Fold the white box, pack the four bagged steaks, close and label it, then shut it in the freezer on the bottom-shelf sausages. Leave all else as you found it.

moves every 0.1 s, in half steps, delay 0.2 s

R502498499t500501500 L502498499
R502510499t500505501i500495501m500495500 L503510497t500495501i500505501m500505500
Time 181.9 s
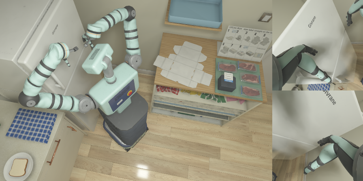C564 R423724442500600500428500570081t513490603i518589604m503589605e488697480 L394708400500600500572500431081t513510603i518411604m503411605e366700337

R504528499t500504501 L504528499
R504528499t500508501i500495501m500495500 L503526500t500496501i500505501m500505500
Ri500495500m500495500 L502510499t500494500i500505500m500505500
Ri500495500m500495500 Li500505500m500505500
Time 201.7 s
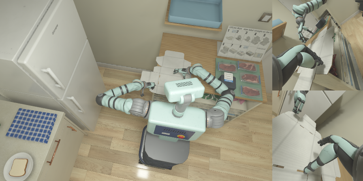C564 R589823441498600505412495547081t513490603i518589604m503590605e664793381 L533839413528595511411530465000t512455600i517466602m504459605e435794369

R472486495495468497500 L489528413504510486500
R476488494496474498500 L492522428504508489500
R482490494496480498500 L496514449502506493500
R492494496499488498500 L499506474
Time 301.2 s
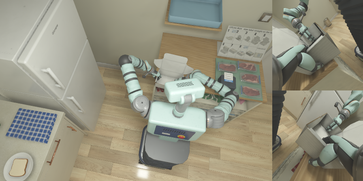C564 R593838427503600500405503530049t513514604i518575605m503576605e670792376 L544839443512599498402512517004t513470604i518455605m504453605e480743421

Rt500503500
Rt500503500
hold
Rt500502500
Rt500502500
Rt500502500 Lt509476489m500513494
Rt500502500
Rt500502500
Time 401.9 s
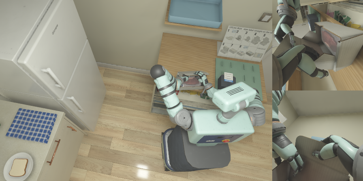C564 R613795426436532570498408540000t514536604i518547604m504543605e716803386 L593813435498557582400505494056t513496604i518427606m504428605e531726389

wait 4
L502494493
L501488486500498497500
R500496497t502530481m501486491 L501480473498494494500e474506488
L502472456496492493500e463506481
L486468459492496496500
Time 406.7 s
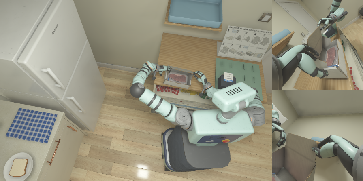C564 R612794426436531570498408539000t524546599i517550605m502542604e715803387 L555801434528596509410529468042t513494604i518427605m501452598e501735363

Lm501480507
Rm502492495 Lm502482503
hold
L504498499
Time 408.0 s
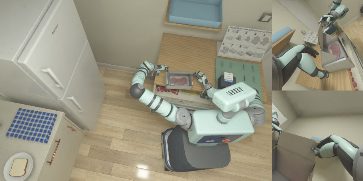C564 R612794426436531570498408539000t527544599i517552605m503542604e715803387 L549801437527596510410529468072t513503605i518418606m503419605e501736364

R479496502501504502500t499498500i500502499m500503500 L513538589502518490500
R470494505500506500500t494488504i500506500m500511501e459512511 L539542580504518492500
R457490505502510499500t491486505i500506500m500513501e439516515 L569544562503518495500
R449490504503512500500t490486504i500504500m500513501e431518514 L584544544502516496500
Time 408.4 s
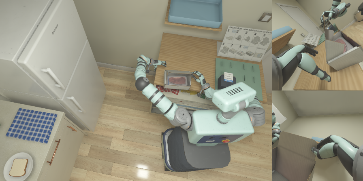C564 R607794427438531572500408539000t525541600i517555605m503546604e708806388 L551810455534594506408535481080t513507604i518414605m503414605e512749384

R447492503503508500500t492491502i501500500m500506500e434514512 L587548531502516496500
R448494500500504500500t495494501i500498500m500500501e440508509 L586554518503516495500
R449498501500502500500m500497500e444504508 L586562503503514495500
R457500502t498498500e455502506 L576560493500512494500
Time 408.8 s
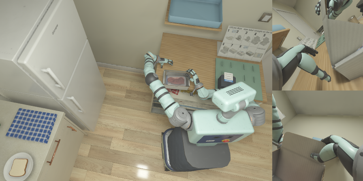C564 R595793428443530576502407538019t515527604i518559605m503558605e694809390 L569821463539592502408539494080t513507604i518414605m503414605e529763397

R472498501m500498500e470500505 L560552491500510494500
R485498497t499499500e484498503 L540536492502506496500
R495498497
L506498495
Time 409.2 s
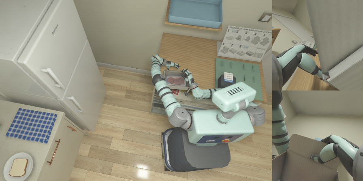C564 R587793429443530577502407538019t513525604i517558605m503555605e686809391 L582833463543590499410543501080t513507604i518414605m503414605e540774400

L500496494501500502500
Ri501499500
L502496496
hold
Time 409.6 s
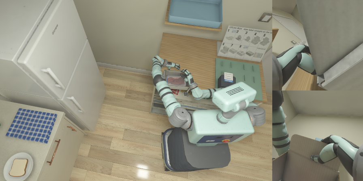C564 R587794429443530576502407538019t513525604i518558605m503554605e686809391 L582833463542591499409542502080t513507604i518414605m503414605e540774400

Ri500499500
hold
R503498497 L500494494
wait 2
R502498499
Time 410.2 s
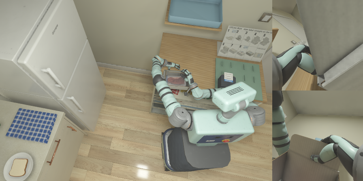C564 R587794429443530576502407538019t513525604i518557605m503554605e686809391 L582833463542591499409542502080t513507604i518414605m503414605e539773400

Ri499499500
Rt499501500m500497500 L500496494500502500500
R502498499501502502500t499504500m500495500 L499498490500506500500
R500498497503502500500m500495500 L500498484500510500500
R500498497506504500500t500504500m500495500 L499498480500512500500
R500496497507504499500t500504500m500495500 L498498479500514500500
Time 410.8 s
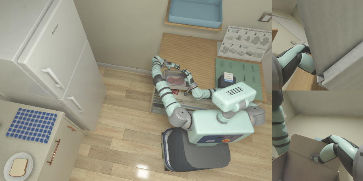C564 R587794429443529577503407537016t512526604i517557605m503551605e686810391 L582833461542591498410542505080t513507604i518414605m503414605e540774400

R499496496507504499500m500494500 L500498484500510500500
R499496496507506499500t500504500m500500499
R499498496514504498500t500504500m500502500 L502496493
R500500494521502498500t500504500m500503500
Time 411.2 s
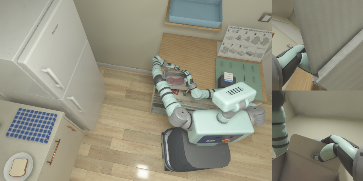C564 R587793429446526580503406533008t513530604i517557605m503546606e684810390 L582834459542591494410542512080t513507604i518414605m503414605e541774400

R500504494529502497500t501500500i500499500m500499500
R500508494534500497500t501513495i500490497m500493497e499490508
R502512493536500496500t503525487i500481494m501489495e498488510
R500512494536500496500t505534479i499477490m501487493
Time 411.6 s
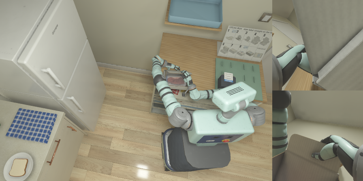C564 R587794428448512585502401515008t513531605i517557605m503548605e684810391 L581833458542591494410542512080t512507604i518414605m503414605e540774400

R500512497539500496500t504532480i499483493m501491495
R500512497539500496500m500490495
R502510496531498497500i503487495
R502506496524498498500t503529482m500489494
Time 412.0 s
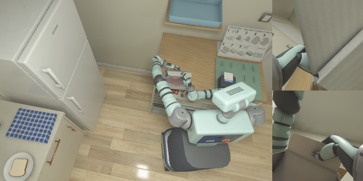C564 R587797427448490585498401487000t514536603i514548602m504544604e683808392 L581833458542591494410542512080t512507604i517415605m503414605e540774400

R500502497514500498500
R502498499506500500500t502526484i500488495m502490494
Rt501521489i500491497m502492496
Rt500520490i500492498m503493496
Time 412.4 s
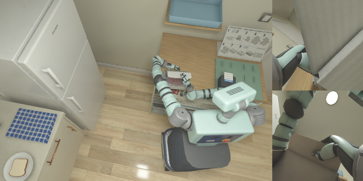C564 R587798426447479583496404473000t514537603i517549603m502543604e682808392 L582833458542591494410542512080t513507604i518415605m503414605e540774400

Ri500493498
Rt500522489i500491497
R499498498t500523488m500491495
R500500500t499517492i500495498m499493496
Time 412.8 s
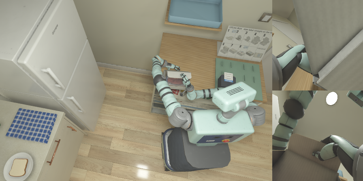C564 R587798426447479582497404473000t514536603i517549604m504544604e682808392 L582833458542591494410542512080t513507604i518415605m503414605e540774400

R500504500498500501500t499515493i500496499 Lt501500500
R501508502t499516492i500495498
R503512503496500501500i500493498
R502512506493500501500t499514494i500493498m502491495
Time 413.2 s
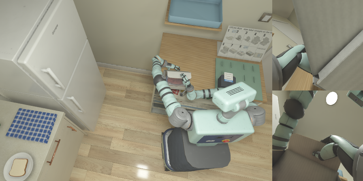C564 R587799426447480583497403474000t514537603i518550604m502545605e682809392 L582833458542591494410543512080t513507604i518415605m503414605e540774400

R502512506491500502500t498511495m502489494
R502512509490500501500t498509496
R502510509490500501500t497507496
R502508509490500501500t497506497 Lt501500499i501499499
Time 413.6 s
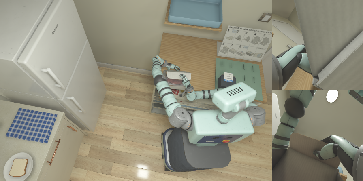C564 R587801426447483583498402479000t514541601i518552605m504549606e682810391 L582833458542591494410542512080t513507604i517415606m503414605e541775400

R503508510493502501500
Li502499499
R501506507497500500500t497505498i499492497m501486493 Li502498499
Lt500499500i502497498
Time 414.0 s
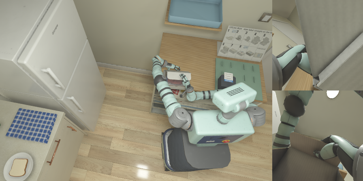C564 R587802427448486584499401483000t514541601i518552605m503550606e682811390 L582833458542591494410542512078t513506604i517416606m503414605e541775401

Rt498504498 Lt500498501i502497498
Rt498505498 Lt500497501i502496497
R501504507i499493498 Li503494496
R500502506497500500500t499503499i500497499m499493497e500494506 Lt501498500i503494496
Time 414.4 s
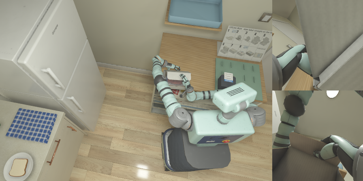C564 R587802427448487584499401483000t513540602i518551604m505550606e682811390 L582833458542591494410542512077t513505604i517416606m503414605e541775401

R498496504494500500500t500501500i501500500m500500501
R497490500490500501500t500499500i500501500m500501500 Li502495499
R495484494488500502500t500498500i500501500m501501500 Li502497500
R493480485483500501500t500497500i500501500m500502499 L502496496i501499501
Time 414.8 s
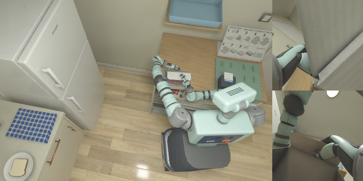C564 R587801427448489585499401486000t513540602i519553605m505551607e682810391 L582833458542591494410542511077t513503604i518412603m503414605e541774401

R489474475476498502500t500497500i500502500m500503500 Li501501501
R490472472474500504500t500496500i500504500m500504500 Lt499503500i500503502
R492476475474500504500 Lt499504500i500503502
R496482483481500503500 Li500504502
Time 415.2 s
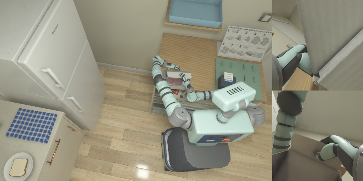C564 R585797424448501585500400501005t513537602i518555605m505553606e681812389 L582834459542590494410543512078t514503604i519410603m503414605e540774400

hold
Ri500499500 Li500504501
hold
hold
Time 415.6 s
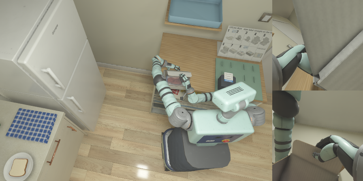C564 R584795421448510585501401512010t512534602i518558605m506556606e681813388 L582833459542591494410543512080t513507604i519414605m503414605e540774400

Rt500497502i499501500m498493499 Li499501500
R502496499503500500500
Rt500498502m498496499 Li499500500
R502498499503500500500t500501501m499500499 Li500499500
R503498500507500499500i500501500
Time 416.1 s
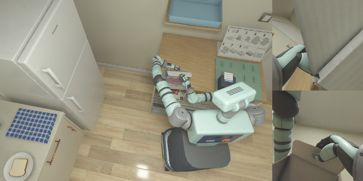C564 R583795422448509585501401511011t512531604i518559605m504552606e680813388 L582833459542591494410543512079t513507604i517416606m503414605e540774400

R503500500512500498500t500503500e501488510 Li500499500
R502504499521500498500t500504500 Lt500500499
R502510496531500497500i500501500
R502514496533500496500t500501499i500499500m500498499
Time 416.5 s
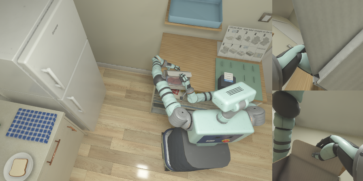C564 R583795422448501585500400501010t512534604i517560605m503553605e680811390 L582833459542591494410543512080t513507604i517414605m503414605e540774400

R502514496529500497500t501508496i500494499m501495498 Lt500499500
R502516499t503518491i500487497m501491497 Lt500498501
R501518502t504523487i500482495m501489496 Lt501496501
R504518505494500500500t503518490m500491496 Lt501496501
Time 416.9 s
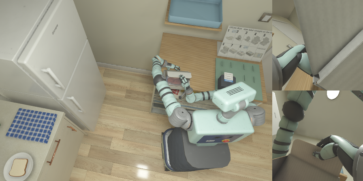C564 R583799422448485584498402481000t513541601i518556604m504551605e679811390 L582834459542591494410542512079t513506604i517415605m503414605e540774400

R504520507487500500500t502515491i499486495m500490495
R503522513486500502500t501514492m500489495
R504524517483500501500 Li501500500
R505522522483500501500m501486494e500502497
